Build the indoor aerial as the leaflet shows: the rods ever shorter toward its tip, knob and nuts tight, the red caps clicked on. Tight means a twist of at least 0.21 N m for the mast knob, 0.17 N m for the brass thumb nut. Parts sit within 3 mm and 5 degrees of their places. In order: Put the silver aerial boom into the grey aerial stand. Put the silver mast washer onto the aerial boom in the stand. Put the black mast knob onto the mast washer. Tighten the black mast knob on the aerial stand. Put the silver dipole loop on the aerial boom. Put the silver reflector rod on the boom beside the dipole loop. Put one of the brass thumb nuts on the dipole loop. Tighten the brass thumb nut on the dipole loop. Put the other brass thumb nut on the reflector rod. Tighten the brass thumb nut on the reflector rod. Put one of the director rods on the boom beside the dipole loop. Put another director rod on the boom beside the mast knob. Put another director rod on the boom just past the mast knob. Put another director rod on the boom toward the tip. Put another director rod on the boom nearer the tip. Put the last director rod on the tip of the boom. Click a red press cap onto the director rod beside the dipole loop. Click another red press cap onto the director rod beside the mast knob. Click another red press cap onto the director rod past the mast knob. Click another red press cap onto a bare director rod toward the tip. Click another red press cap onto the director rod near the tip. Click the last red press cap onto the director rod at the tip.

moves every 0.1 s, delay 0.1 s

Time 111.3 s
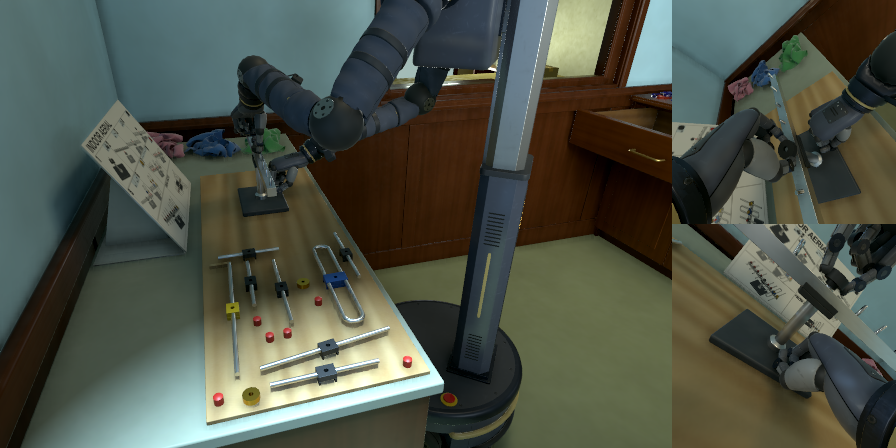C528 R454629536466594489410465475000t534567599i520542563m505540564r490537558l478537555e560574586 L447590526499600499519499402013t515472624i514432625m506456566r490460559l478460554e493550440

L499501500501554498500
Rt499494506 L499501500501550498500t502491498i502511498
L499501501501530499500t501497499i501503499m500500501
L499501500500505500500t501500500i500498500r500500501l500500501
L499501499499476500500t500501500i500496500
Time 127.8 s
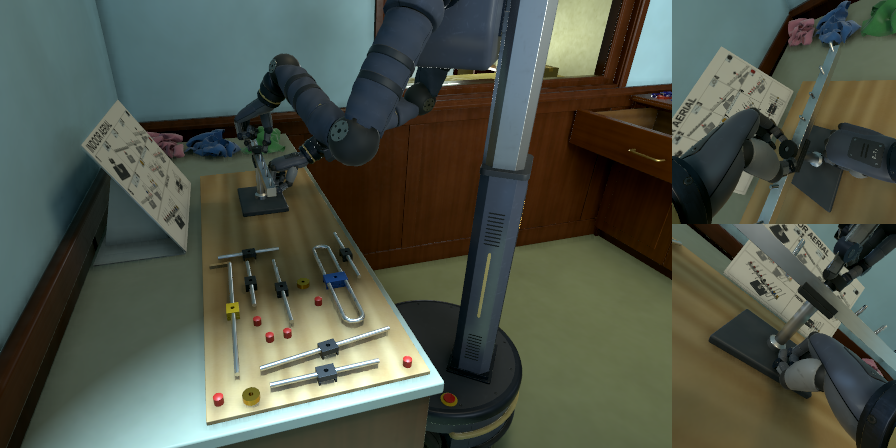C528 R454629536466594489410465475000t534567599i520542563m505540564r490537558l478537555e560574585 L446591525500600498576499435013t516472624i515432625m507457571r490460564l479461557e502558441

L499501500501552499500t499492498i502513497m500500497r500500497l501499498
L499501501502551498500t498490498i502515496m500500497r500500497l500500498
L500501500501550498500t498489497i503517495m500500497r500500497l500500498
L500500499501546498500t498488497m500500497r500500497l500500498
L500500500501529498500m500500497l500499498
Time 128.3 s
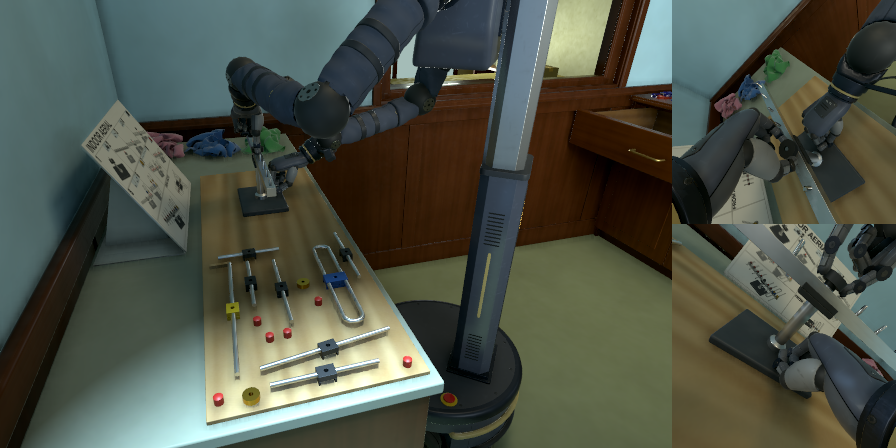C528 R454629536466593489410465475000t534567599i520542563m505540564r490537558l478537555e560574586 L446591526499600498501498400013t518472624i514432625m507457567r491460560l479461554e488545439

L500500500501511499500t496489497m500500497r500499498l500499498
hold
R501514503
L498501499500500500500t494489496m500499499r499499499l500499499
hold
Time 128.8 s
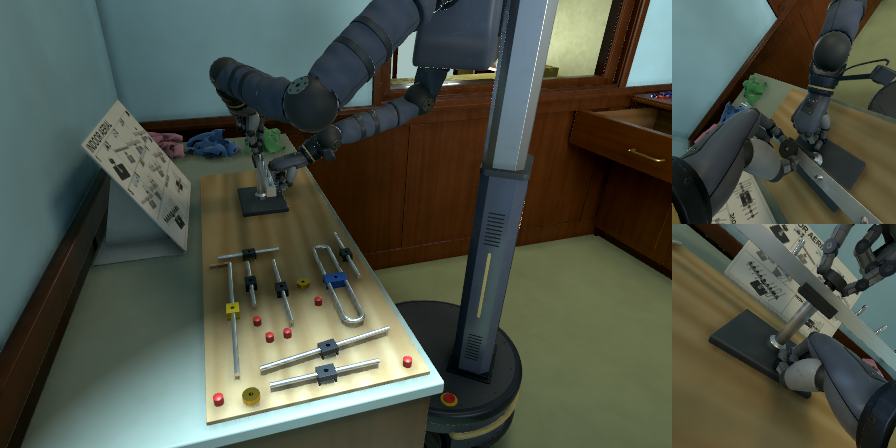C528 R454629536467594489410465475000t534567599i520542563m505540564r490537558l478537555e560574586 L446591526500600500485500401013t519472624i515432625m507456564r490459557l479459552e487545440

hold
Lt493489497m500499499r500499499
L498501500500500500500
hold
Rt498492506
hold
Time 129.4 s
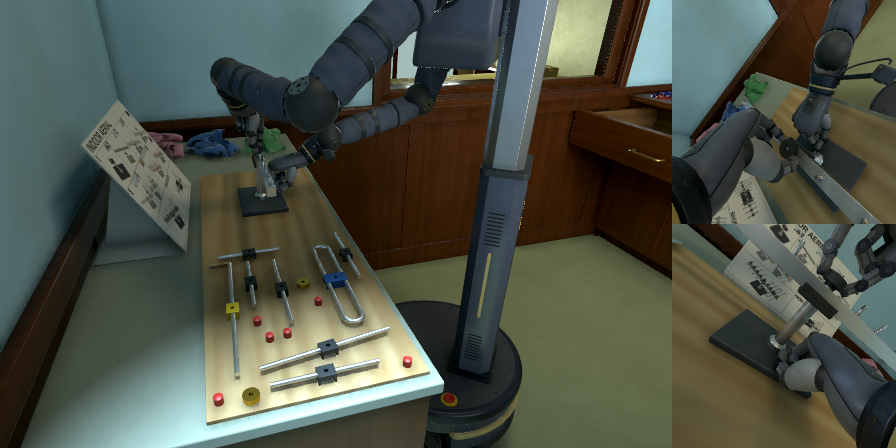C528 R454629536466594489410465475000t534567599i520542563m505540564r490537558l478537555e560574585 L446591526499600500485500401014t518473624i515432625m507455562r490458556l478458551e487545440

L498501500500500500500t492488496i503518495r500499499
Lt496489497
Lt501490497
Rt498493507
hold
L500501499500501499500t501494499i502509498
L501501498500502498500t500499500i500501500
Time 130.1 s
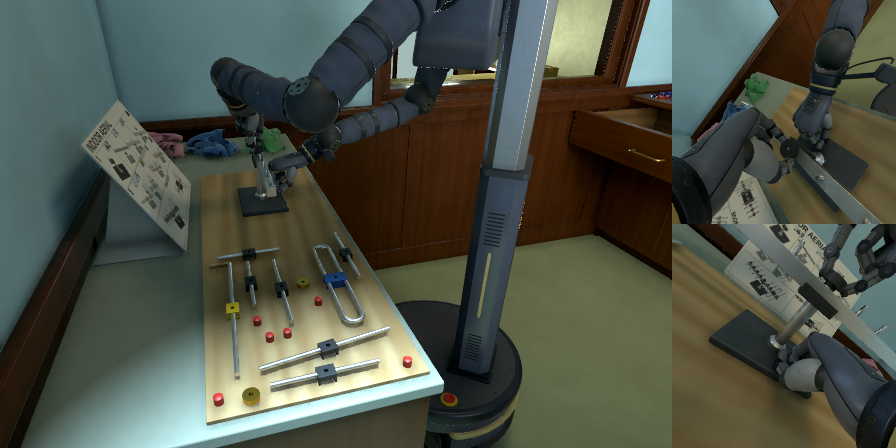C528 R454629536466594489410465475000t534567599i520542563m505540564r490537558l478537554e560574585 L446591526498600500485500401012t511471623i515433625m507455562r490457556l478458551e487545440

L502497498499503498500t500501500i500499500
L502491499t500503500i500498500
L500489499500492499500t500504500i500498499
Rt498493506 L498494499500473500500t501506500i500496499m500501502r500501502l500501502
L498500499499459500500t502506501i500496500m500501507r500501504
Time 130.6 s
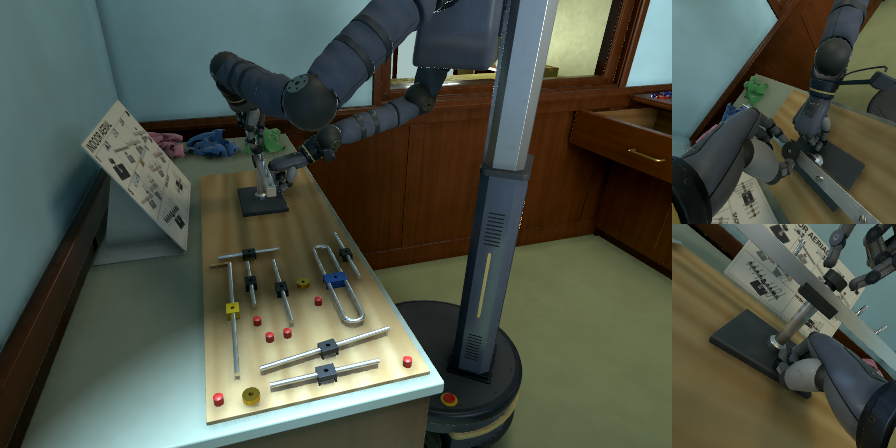C528 R454629536466594489410465475000t534567599i520542563m505540564r490537558l478537555e560574585 L447587525500600499502499400019t511476623i514428625m507455563r490458556l478459552e488544437

L498501500500455500500t503505501m500501509r500502507l501502505
L498501501500455500500t503503501m500501507l500501503e519516498
L498501501500454500500m499500505r500500502
L498502501500454501500r500500502l500500502
L498502501499454501500r500500502
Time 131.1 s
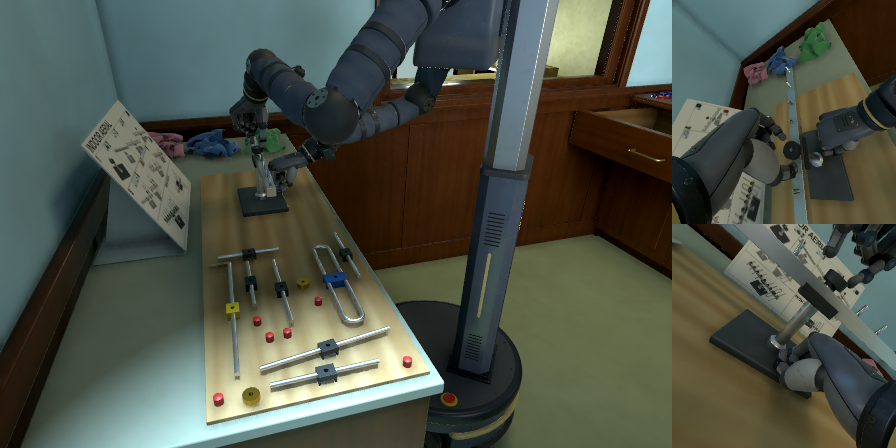C528 R454629536466594489410465475000t534567599i520542563m505540564r490537558l478537555e560574585 L447587525501600500571499430025t514481624i514426625m506457573r490459562l478460556e498553438

L498501501499463500500m500500501r500501503
Rt499494506 L498501501499481500500r500500502l500500502
R501514503
Lr500500501
Ll501500501
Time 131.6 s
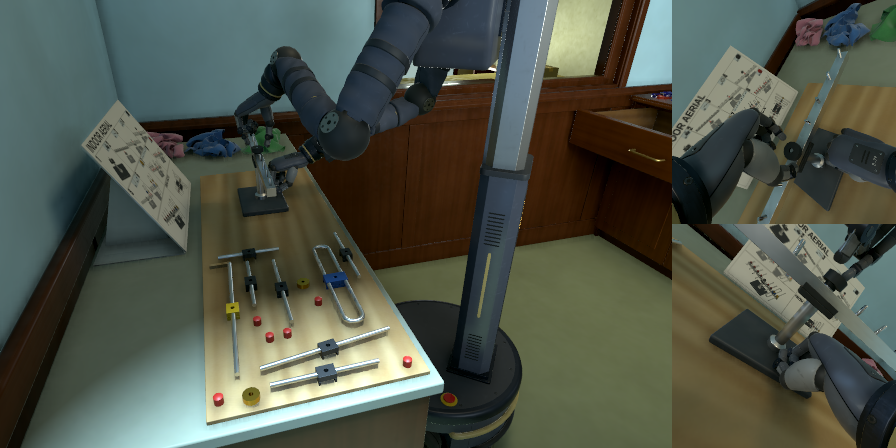C528 R454629536466594489410465475000t534568599i520542563m505540564r490537558l478537555e560574585 L447587526500600499594500466025t514481624i515425625m506457574r490460566l478461559e501560446

Lt500501500i501499500m500500501
Lt500507501i501492501m500499506
Lt500517502i503483502m499490531
Rt498493507 Lt501525500i506475500m499462547
Lt501523497i504479498m499447541
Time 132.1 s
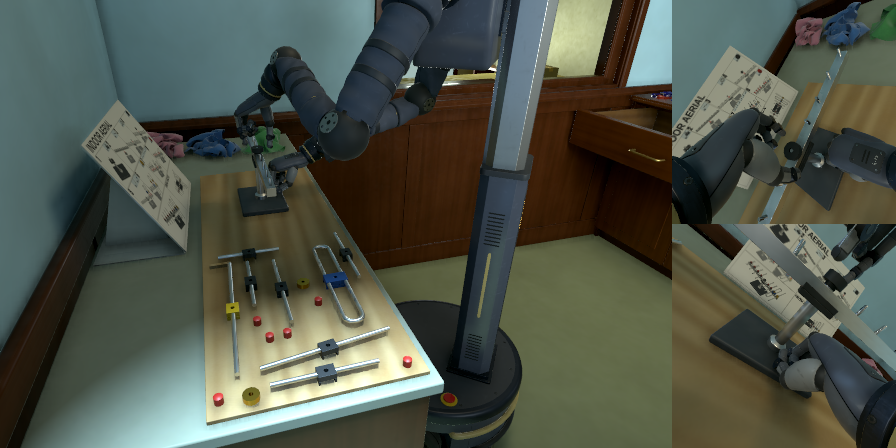C528 R454629536466594489410465475000t534568599i520542563m505540564r490537558l478537555e560574585 L447587526500600499594499466068t515502626i519403627m505435616r490460566l479461560e501560446

Li506487497m501452519
Lm501471503
Lm501486499
hold
Rt499493506 Lt500501500
